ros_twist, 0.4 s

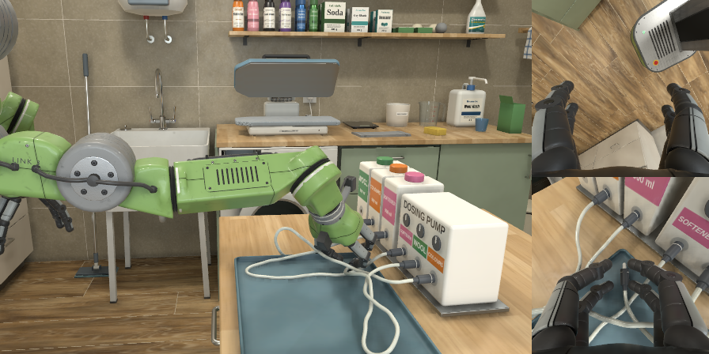R 356 -721 37, 57 -34 -74, -51 -86 0, 21, tips 19 -19 147, 18 18 147, -18 19 147, -18 -18 147. L 385 -57 35, 0 0 -100, -86 51 0, 126, tips 18 74 147, 18 -74 147, -18 -74 147, -18 74 147. Base. Camera -464 -622 400, 96 8 -26, 8 -100 1

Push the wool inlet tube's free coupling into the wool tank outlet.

right_twist: {linear: {x: 0.000, y: 0.000, z: 0.000}, angular: {x: 0.00, y: 0.00, z: 0.00}}
right_gripper: {position: 0.021}
right_thumb: {thumb_x: 0.000, thumb_y: 0.000, thumb_z: 0.000}
right_index: {index_x: 0.000, index_y: 0.000, index_z: 0.000}
right_middle: {middle_x: 0.000, middle_y: -0.001, middle_z: -0.003}
right_ring: {ring_x: 0.000, ring_y: 0.000, ring_z: 0.000}
left_twist: {linear: {x: 0.000, y: 0.000, z: 0.000}, angular: {x: 0.00, y: 0.00, z: 0.00}}
left_gripper: {position: 0.126}
left_thumb: {thumb_x: 0.000, thumb_y: 0.000, thumb_z: 0.000}
left_index: {index_x: 0.000, index_y: 0.000, index_z: 0.000}
left_middle: {middle_x: 0.000, middle_y: 0.000, middle_z: 0.000}
left_ring: {ring_x: 0.000, ring_y: 0.000, ring_z: 0.000}
cmd_vel: {linear: {x: 0.000, y: 0.000}, angular: {z: 0.000}}
